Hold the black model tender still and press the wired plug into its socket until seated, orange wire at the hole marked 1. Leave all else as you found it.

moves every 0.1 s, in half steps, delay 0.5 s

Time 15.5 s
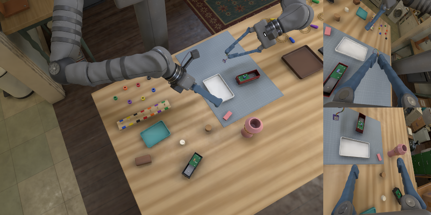C566 R525686337569571486542445428124e398651352 L547683382417552483455453576004e605656477

R455508407521542474500 L493500463538466496500
R454508409521542474500 L493500463538464496500
R454508409522540472500 L493500463538464496500
R454508409522540472500 L493500463538464496500
R454508409520538471500 L494498461537462498500
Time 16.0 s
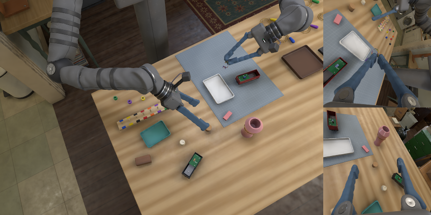C566 R517689319572564475511453412124e390658357 L545683375422559482440436549004e604657469

R458510410521538469500 L494498461537462498500
R466518416521536469500 L493500463536460497500
R478528425521536468500 L493500463536460497500
R496540440521534469500 L493500463534460496500
R509548454518530471500 L493498463533460498500
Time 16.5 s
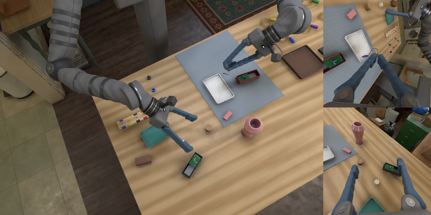C566 R509690301574556464479468408124e386663362 L544683368428567480431430515004e603658461

R515544472515522478500 L493500463533460498500
R516534482510516485500 L493500463531460497500
L492500465529462497500
L493500469525466497500
R501504498 L496498477518474498500
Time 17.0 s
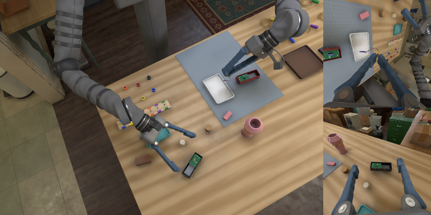C566 R503693286575548454455486412124e388670367 L543683361434572480430431483004e601657453

L498500484512482498500
R500502500
hold
L500500500502498501500
L500498500
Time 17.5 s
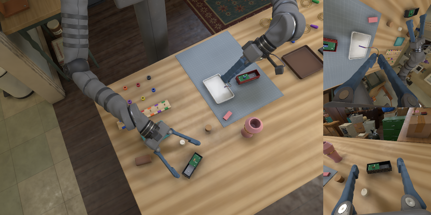C566 R505700281575542449443500418124e395676371 L541683353441578479439440448004e598656445

hold
hold
hold
hold
hold
